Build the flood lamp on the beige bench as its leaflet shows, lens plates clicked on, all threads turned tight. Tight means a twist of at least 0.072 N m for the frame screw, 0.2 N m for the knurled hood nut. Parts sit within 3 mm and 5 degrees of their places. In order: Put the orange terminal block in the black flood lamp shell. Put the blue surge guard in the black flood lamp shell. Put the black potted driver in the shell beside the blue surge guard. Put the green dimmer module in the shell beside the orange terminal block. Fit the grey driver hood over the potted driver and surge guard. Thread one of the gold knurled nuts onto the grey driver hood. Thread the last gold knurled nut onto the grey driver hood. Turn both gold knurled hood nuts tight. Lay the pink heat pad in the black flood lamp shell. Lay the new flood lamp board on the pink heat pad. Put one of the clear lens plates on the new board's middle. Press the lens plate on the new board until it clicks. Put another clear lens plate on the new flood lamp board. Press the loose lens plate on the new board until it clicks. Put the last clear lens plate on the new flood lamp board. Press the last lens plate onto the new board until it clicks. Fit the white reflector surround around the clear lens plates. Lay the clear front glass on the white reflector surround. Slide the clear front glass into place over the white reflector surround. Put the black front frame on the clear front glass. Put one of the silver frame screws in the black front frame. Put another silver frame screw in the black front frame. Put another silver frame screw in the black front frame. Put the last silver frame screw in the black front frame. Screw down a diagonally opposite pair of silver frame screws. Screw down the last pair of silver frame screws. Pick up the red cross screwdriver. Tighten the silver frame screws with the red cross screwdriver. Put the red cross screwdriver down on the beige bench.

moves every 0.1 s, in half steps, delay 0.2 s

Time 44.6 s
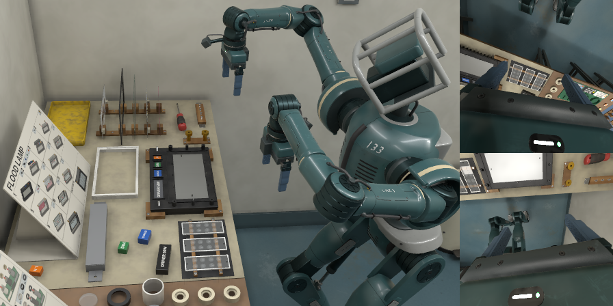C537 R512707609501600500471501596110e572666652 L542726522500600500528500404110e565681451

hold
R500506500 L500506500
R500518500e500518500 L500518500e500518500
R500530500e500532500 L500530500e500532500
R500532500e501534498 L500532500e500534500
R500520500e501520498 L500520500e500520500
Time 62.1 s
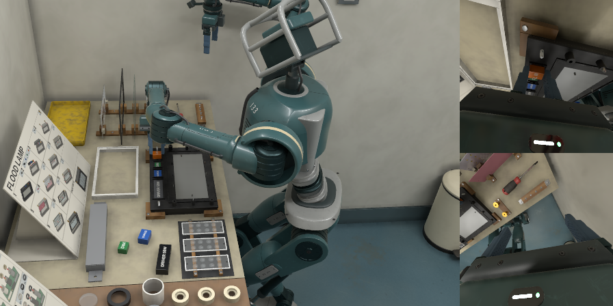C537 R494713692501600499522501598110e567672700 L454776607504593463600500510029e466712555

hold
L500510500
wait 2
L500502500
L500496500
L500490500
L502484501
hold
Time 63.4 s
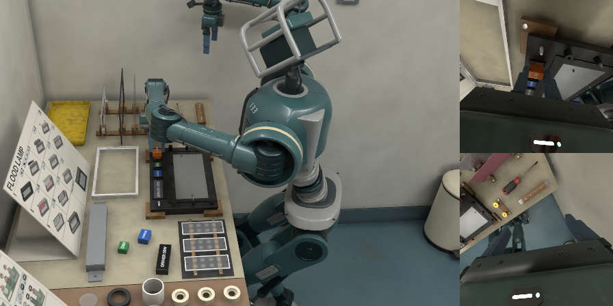C537 R494713692501600499522501598110e567672700 L454774607505593463600499510029e465711554

L500504500498500499500
L500508500
L500510500
L500510500
L500512500
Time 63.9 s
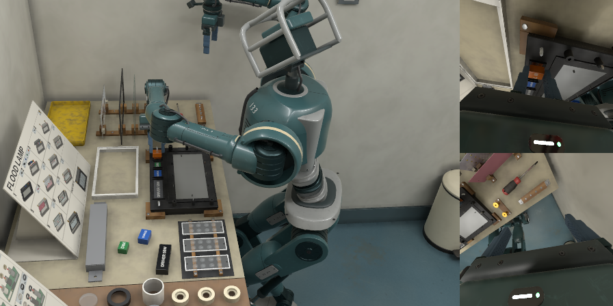C537 R494713692501600499522501598110e567672700 L454775607505593463600499510029e466711555

L500512500
hold
hold
hold
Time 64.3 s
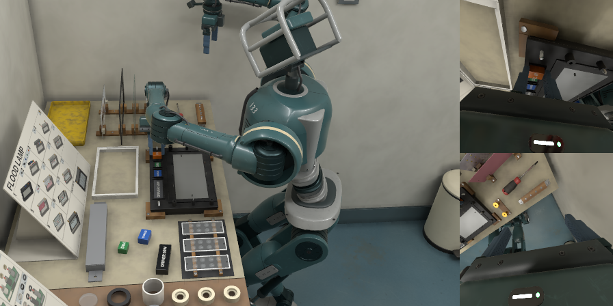C537 R494713692501600499522501598110e567672700 L454777607505593463600499510029e466712555

hold
hold
hold
L500500500500500500512
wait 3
L501490504
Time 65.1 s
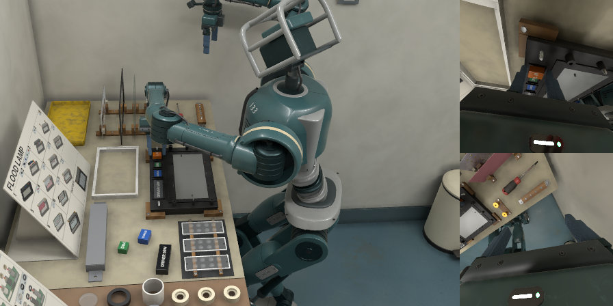C537 R494713692501600499522501598110e567672700 L454777607505593463600499510041e466712555

L499472510
L498458516
L498456516
L498468514
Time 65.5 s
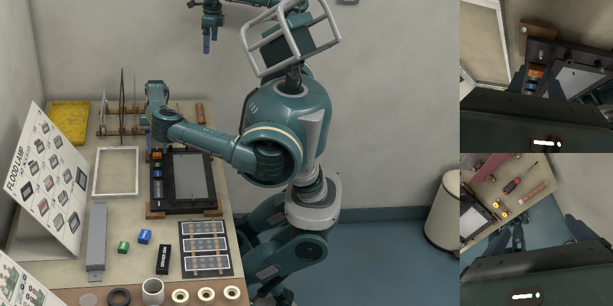C537 R494713692501600499522501598110e567672700 L454773609505593463600499510041e467710556

L500484508
hold
L500498500
hold
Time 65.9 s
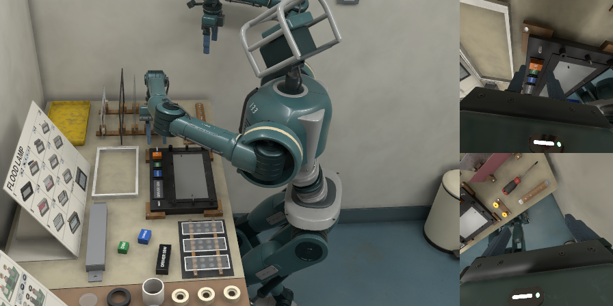C537 R494713692501600499522501598110e567672700 L453768611505593463600499510041e468708558

hold
hold
B499500504
B499498517
B499495534
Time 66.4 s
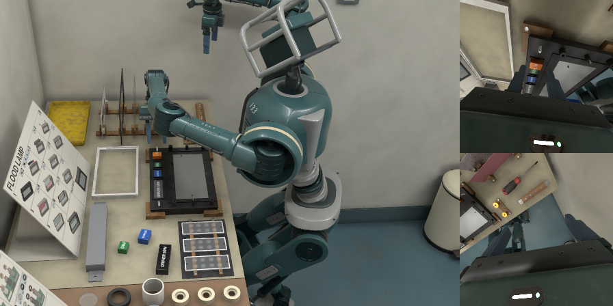C537 R494713692501600499522501598110e567672700 L453768611505593463600499510041e468708558

B499493551
B499492562
B499491568
B499491568
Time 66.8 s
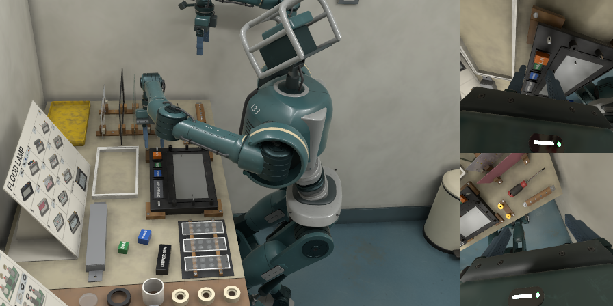C537 R480713684501600499509501600110e551672702 L450768599510593464597499523041e472708548

B499491562
B499493551
B499495535
B500498517
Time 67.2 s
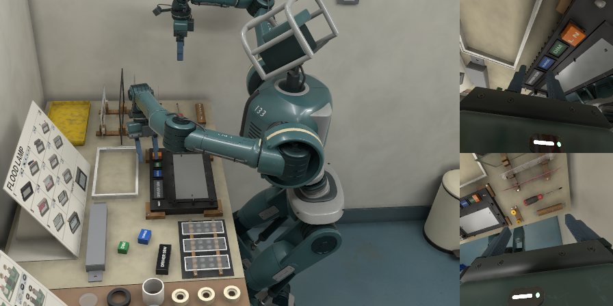C537 R464713673501600499493501600110e530672701 L449768583516593466592499538041e479708536

hold
hold
hold
hold
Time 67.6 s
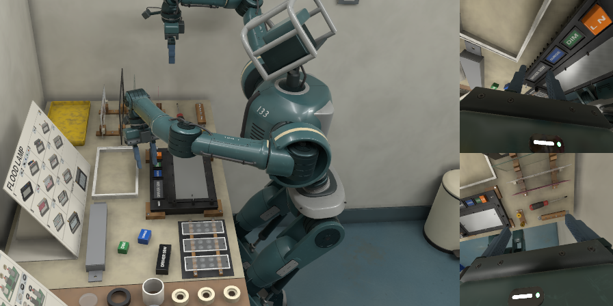C537 R460713669501600499488501599110e526672701 L449768579517593467590499543041e480708534

hold
R500498500 L500498500
R500490500e500490500 L500490500e500490500
R500476500e500476500 L500476500e500476500
R500462500e500462500 L500462500e500462500
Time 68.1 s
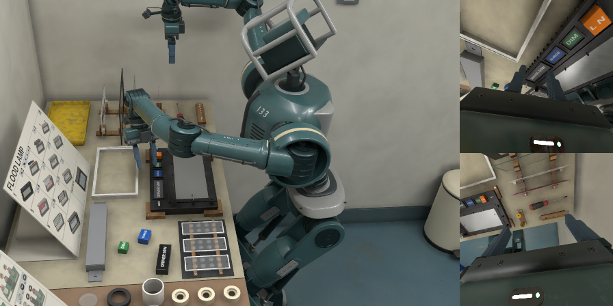C537 R460713669501600499488501599110e526671701 L449767579517593466590499543041e480707534

R500452500e501454498 L500452500e500454500
R500446500e501452498 L500446500e500452500
R500448500e501452498 L500448500e500452500
R500454500e500454500 L500454500e500454500
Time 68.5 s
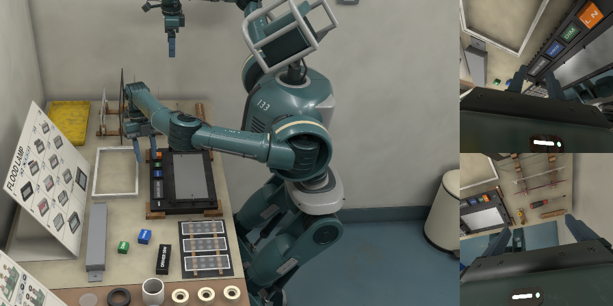C537 R460703669501600499488501599110e526662700 L449757579517593467590499543041e480698534

R500458500e500456500 L500458500e500456500
R500458500e500458500 L500458500e500458500
R500458500e500458500 L500458500e500458500
R500458500e500458500 L500460500e500458500
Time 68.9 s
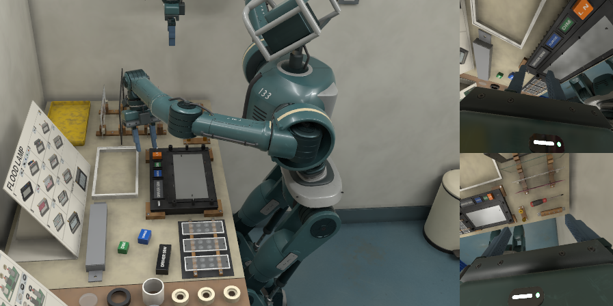C537 R460694669501600499488501599110e526653700 L449749579517593467590499543041e480689534

R500458500e500458500 L500458500e500458500
R500460500e500460500 L500458500e500458500
R500460500e500460500 L500460500e500460500
R500462500e499460502 L500462500e500462500
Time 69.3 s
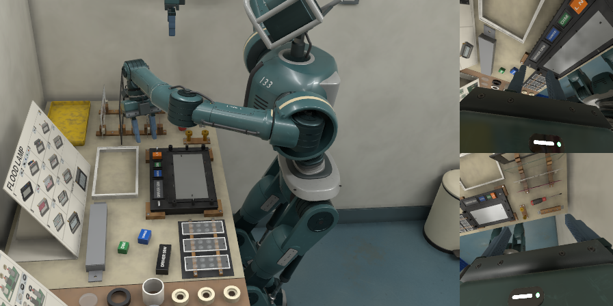C537 R460685669501600499488501599110e526644700 L449740579517593466590499543041e480680534

R500466500e499460504 L500466500e500462500
R500476500e499468504 L500476500e500468500
R500488500 L500490500
hold
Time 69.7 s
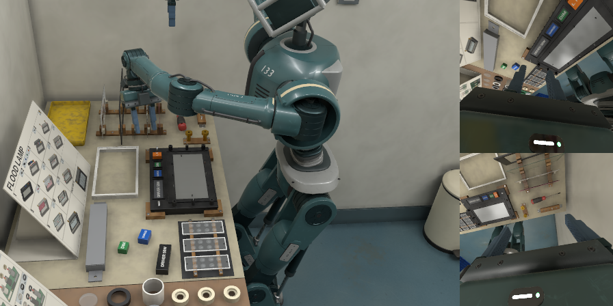C537 R460678669501600499488501599110e526636701 L449732579517593466590499543041e480672534

L500498500
R500498500
hold
hold
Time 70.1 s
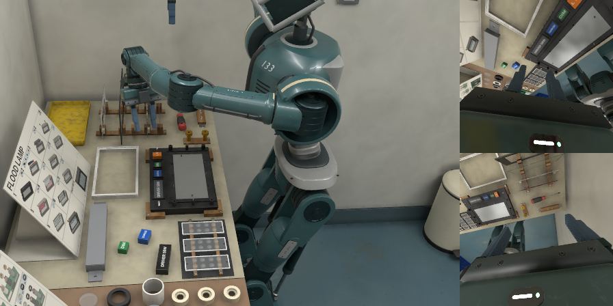C537 R460677669501600499488501599110e526636701 L449732579517593466590499543041e480672534

hold
R499502496496504501500
R498506491491510502500e505502503
R499508487485516502500e511504505
R498510483481522503500e514506508
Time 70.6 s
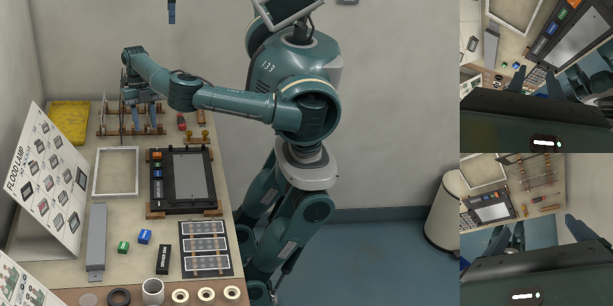C537 R460677668500600497490503599110e527637701 L449732579517593466590499543041e480672534

R496512476474528504500e516512510
R495512472468534502500e518514511
R494510466465540501500e519518513
R490508460459546500500e521520514
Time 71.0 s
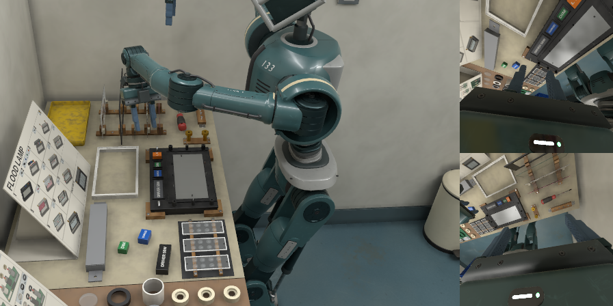C537 R460680664497598482507518598110e530638703 L449732579517593466590499543041e480672534

R487504455452552496500e523524516
R483498452442558491500e525528517
R480492449438562486500e525532517
R476484450433564479500e521534516
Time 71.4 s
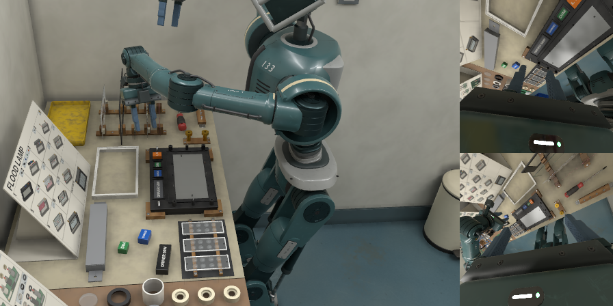C537 R457681655488589455540546580110e535643706 L449732579517593466590499543041e480672534

R471476453426566473500e518540517
R463470459418568464500
R459466467413568455500
R455464476408566447500e509546513
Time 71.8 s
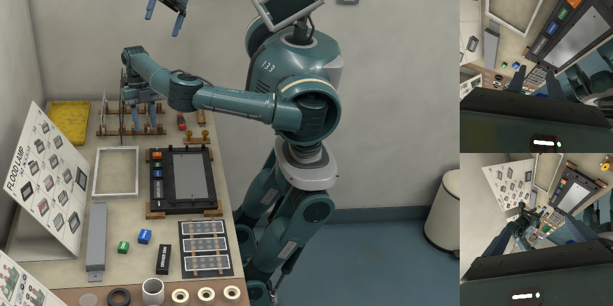C537 R452677645472562426575562523110e539651710 L449732579517593467590499543041e480672534

R450466485404562440500e505552514
R446474494400558433500e501552513
R441486503398554424500e494544509
R442500508397550418500e488542505
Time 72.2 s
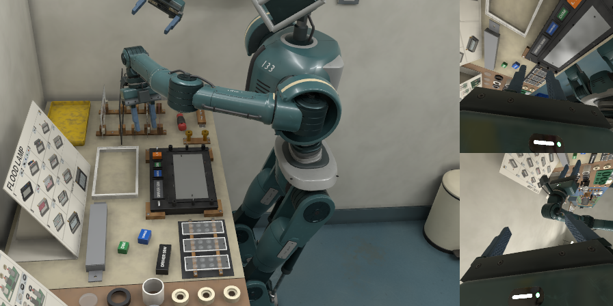C537 R442670641452523416587517454110e540661712 L449732579517593466590499543041e480672534

R443518512396546415500e484542504
R445538513397544411500e480544505
R450560508398542408500
R460578502402542407500
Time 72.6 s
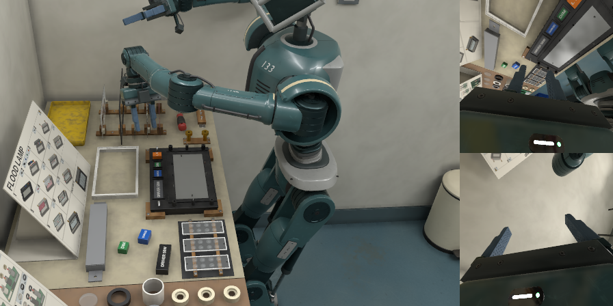C537 R430672642429501429551431448110e537670713 L449732579517593466590499543041e480672534

R474600497409540404500
R488612489415542404500
R506622483423544406500
R524628479431544406500
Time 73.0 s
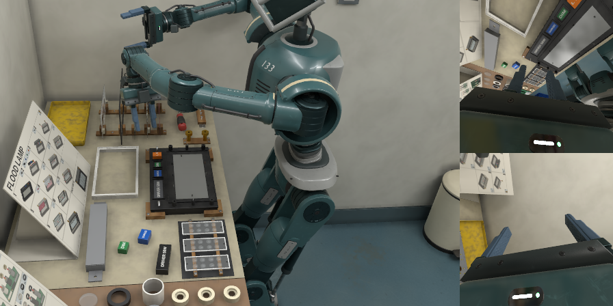C537 R423692641415519451472405512110e530675713 L449732579517593466590499543041e480672534

R543628478443546407500
R559620478455546412500e467512493
R573614482464548414500
R582602488473548419500
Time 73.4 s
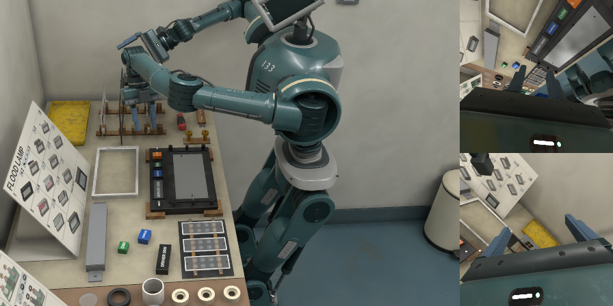C537 R429715637423551461436447556110e524679712 L449732579517593466590499543041e480672534

R592592495484546426500
R595576502493544432500e477502494
R595562508500542438500e475486493
R589546515506538446500
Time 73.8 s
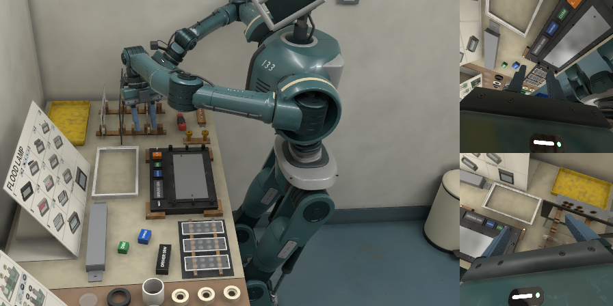C537 R450737636454585474447497585110e519680710 L449732579517593466590499543041e480672534

R586536520511536451500
R577528520511532457500
R567520519513526466500e485490496
R555514518513522472500
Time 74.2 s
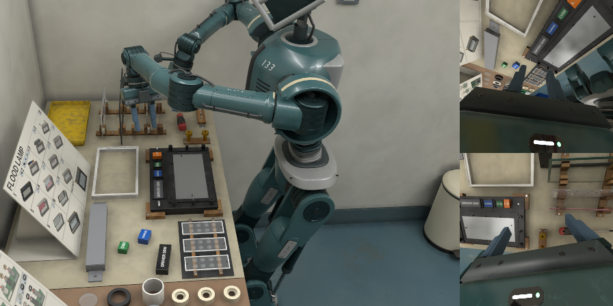C537 R466745639479597487469506595110e516679709 L449732579517593466590499543041e480672534

R544506515512518478500
R534504513508514484500
R523502508505508489500
R511500505
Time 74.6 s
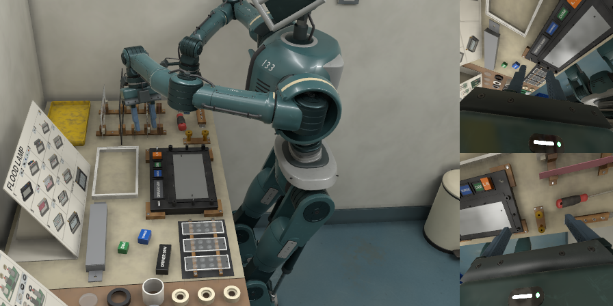C537 R477747643497600498485502599110e515678709 L449732579517593466590499543041e480672534

Re493480496
Re492482498
Re491480496
Re491480496
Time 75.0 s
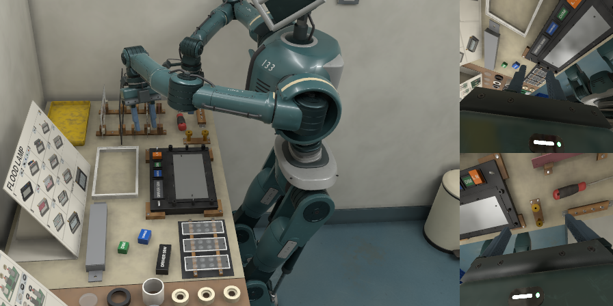C537 R479747644500600499487501599110e515678709 L449732579517593466590499543041e480672534

Re491480496
Re493482496
hold
R498498501
Re493480496
hold
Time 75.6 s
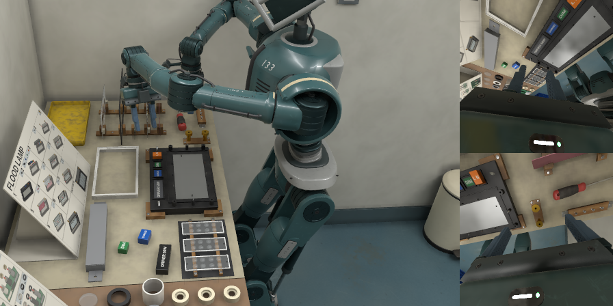C537 R479747644500600499487501599110e514676709 L449732579517593466590499543041e480672534

Re491478496
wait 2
R500514500502500501460 L502512484502504501509
R500530500502500501460 L503524466506510502500
R500550500500500500460 L503542439510516501500
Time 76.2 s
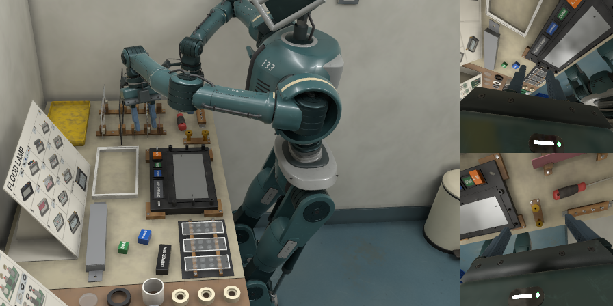C537 R479748644500600500487500599108e514676708 L449732578516593467591499542046e480672533

R500564500500502500460 L503552424514520502500
R500570500500502500460 L506560415516524502500
R502566501500500500463 L507562411516524502500
R501552502 L507562409516524502500
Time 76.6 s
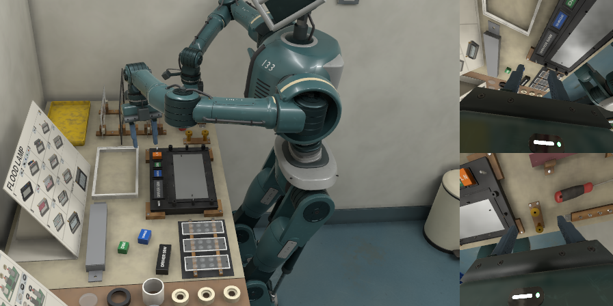C537 R479762644500600500488500599068e511679707 L450744561510596474597497526050e480675513

R502536501 L507562411516524502500
R500518500 L507562411516526502500
L508562411516526502500
L508560411515524504500
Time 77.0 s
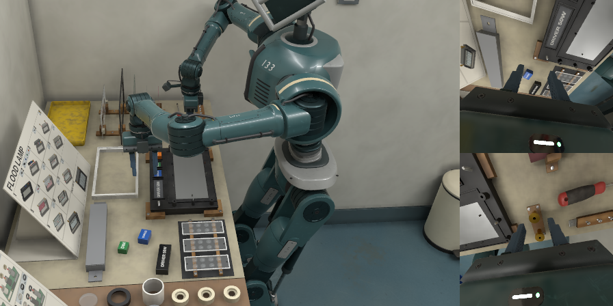C537 R479768644500600500488500599044e509681706 L451756545506598483599496510050e486680492

R500500500 L506560413515524504500
L507560415514524502500
L506556421514522502500
L506542437510518503500
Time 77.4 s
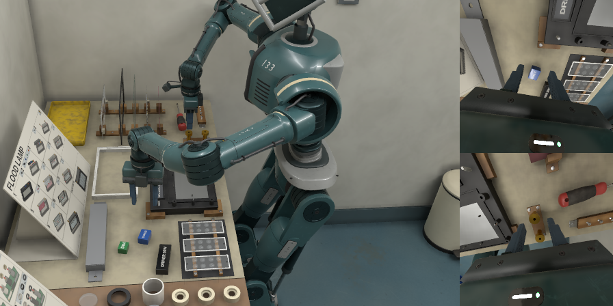C537 R479768644500600500488500599044e509681706 L454770525501600495599498490050e496686475

L503528455508512502500
L502514478
hold
L500500500500500500500
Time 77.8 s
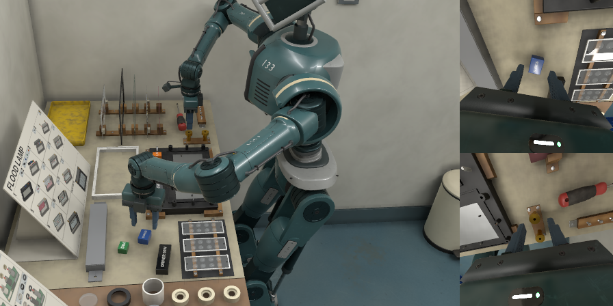C537 R479768644500600500488500599044e508681706 L454775517500600500598500483050e503688468

L500500500
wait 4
R501500498 L498500501
hold
hold
hold
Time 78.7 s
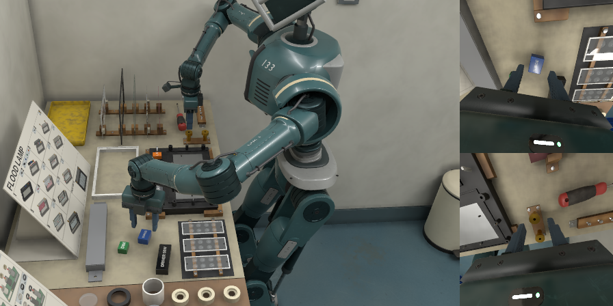C537 R479768644500600500488500599044e508681705 L454775517500600500598500483050e503688469

L500520500
L498542499
L500550500
L500544500
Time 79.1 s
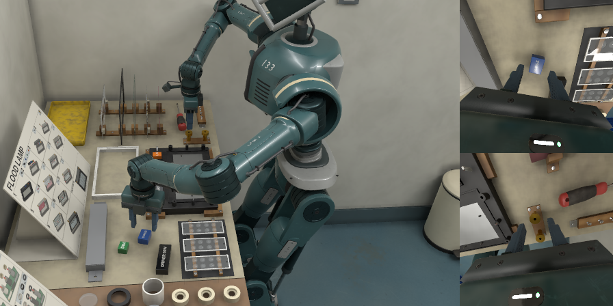C537 R479768644500600500488500599044e508681705 L454778517500600500598500483050e502690470

L499526502
L500512500
hold
hold
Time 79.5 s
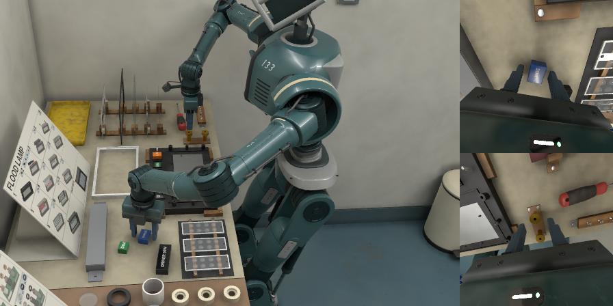C537 R479768644500600500488500599044e508681705 L454785517500600500598500483050e502694471

L500500500500500500467
hold
hold
hold
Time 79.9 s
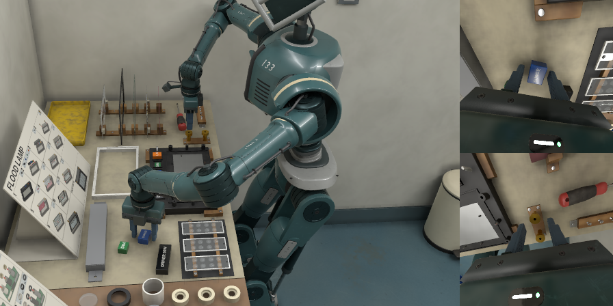C537 R479768644500600500488500599044e508681706 L454785517500600500598500483035e502694471

hold
hold
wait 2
L500480500e499484496
L501460504e498474493
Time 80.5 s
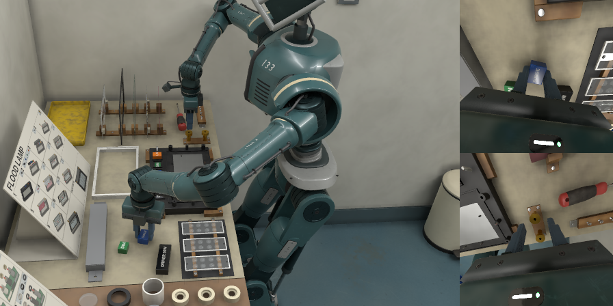C537 R479768644500600500488500599044e508681706 L454785517500600500598500483029e502694471

L501440519500498500500
L502432540500496500500
L501436566500492500500
L504452588500490500500
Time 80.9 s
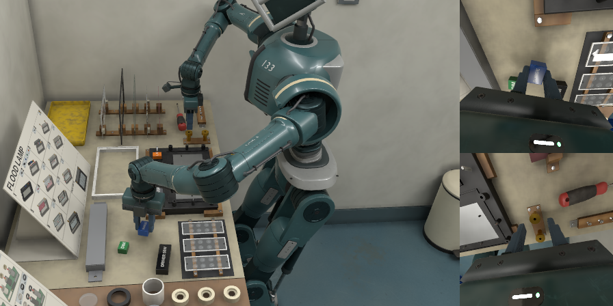C537 R479768644500600500488500599044e508681706 L454773523499600500599501485029e501688470

L505468600500488500500
L505478602500486500500
L504484604500486500500
L504484604500488500500
